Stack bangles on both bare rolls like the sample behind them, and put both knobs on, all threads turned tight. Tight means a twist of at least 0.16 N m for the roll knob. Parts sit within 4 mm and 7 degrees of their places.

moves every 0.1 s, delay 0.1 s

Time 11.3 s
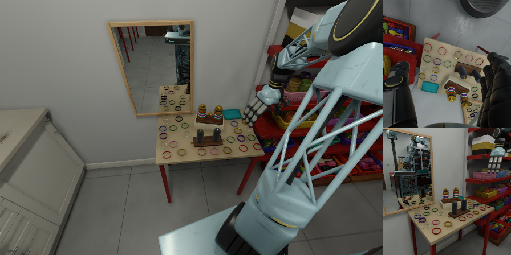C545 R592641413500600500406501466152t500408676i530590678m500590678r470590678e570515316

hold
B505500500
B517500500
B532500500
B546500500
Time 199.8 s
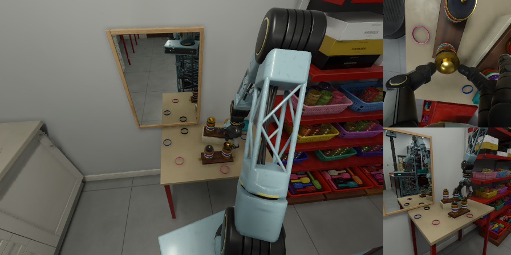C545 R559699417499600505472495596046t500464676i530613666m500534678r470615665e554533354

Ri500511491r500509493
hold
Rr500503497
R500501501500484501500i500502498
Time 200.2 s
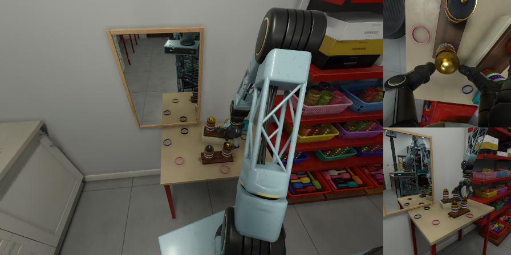C545 R559699417499600505472495596047t500463676i530623658m500534678r470623659e554533354

R500501501500462501500r500502498
R501500500500448501500r500505495
R500499500500445500500r500505496
R500500501501445500500
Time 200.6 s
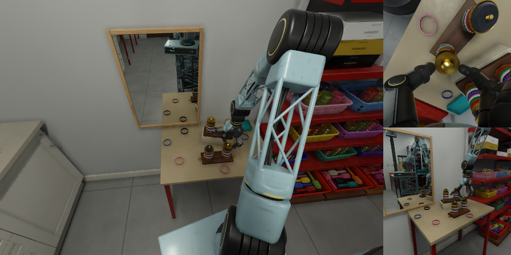C545 R559699417496600503426495567047t500463676i530624657m500534678r470622660e562534354

R500500502501445501500
R500500501500444501500r500501499
R500500500500444501500
R499500500500445501500
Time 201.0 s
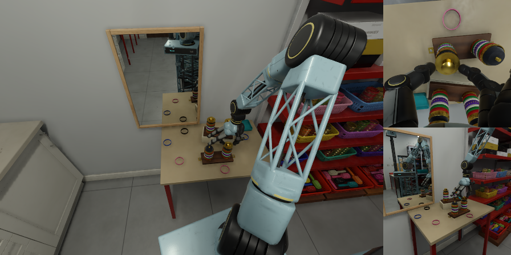C545 R559699418495600499402495482047t500463676i530624657m500534678r470625657e579538352

R499500501500445501500e531514499
R499500501500445500500
R499501500500445500500
R499500500500446500500
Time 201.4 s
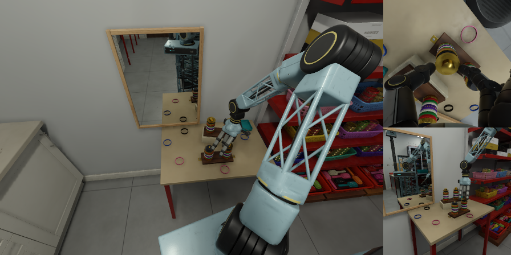C545 R559700418497600496436495423047t500463676i530624657m500534678r470625657e588543352

R499500500501447501500
R499500499501447501500t500503500m500497500
R499500499500447500500t500507500m500493500e523515498
R499500500500459500500t500510500m500490500
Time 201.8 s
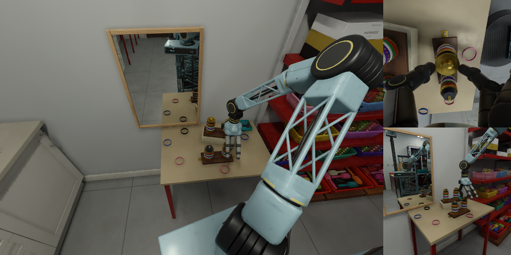C545 R559700418501600495519495402043t500466676i530624657m500532678r470625657e599550351

R500500500500479500500t500511500m500489500
Rt500511500m500490500
Rt500503499i500499502m500494498r500498502
Rt500507497i500496503m500486495r500495505
